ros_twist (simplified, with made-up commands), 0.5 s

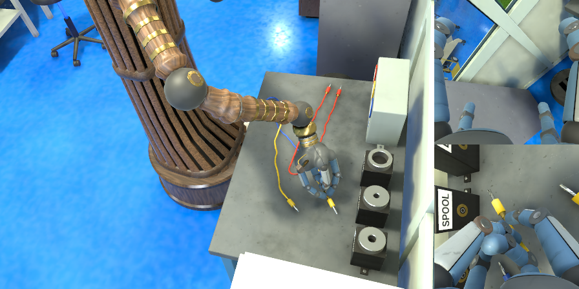R 764 -397 50, 46 -45 -77, -54 54 -64, 0, tips 0 19 150, 10 0 175, 0 -23 112, -10 0 175. L 576 481 399, 83 5 -56, 5 -100 -1, 195, tips 0 110 179, 110 0 179, 0 -110 179, -110 0 179. Camera 886 -1081 1282, -36 49 -80, 90 41 -15

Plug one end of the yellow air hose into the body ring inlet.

right_twist: {linear: {x: -0.001, y: -0.009, z: 0.019}, angular: {x: 0.00, y: 0.00, z: 0.00}}
right_gripper: {position: 0.000}
right_thumb: {thumb_x: 0.000, thumb_y: 0.000, thumb_z: 0.002}
right_index: {index_x: 0.000, index_y: 0.000, index_z: 0.000}
right_middle: {middle_x: 0.000, middle_y: 0.000, middle_z: 0.000}
right_ring: {ring_x: 0.000, ring_y: 0.000, ring_z: 0.000}
left_twist: {linear: {x: 0.000, y: -0.001, z: 0.000}, angular: {x: 0.00, y: 0.00, z: 0.00}}
left_gripper: {position: 0.195}
left_thumb: {thumb_x: 0.000, thumb_y: 0.000, thumb_z: 0.000}
left_index: {index_x: 0.000, index_y: 0.000, index_z: 0.000}
left_middle: {middle_x: 0.000, middle_y: 0.000, middle_z: 0.000}
left_ring: {ring_x: 0.000, ring_y: 0.000, ring_z: 0.000}
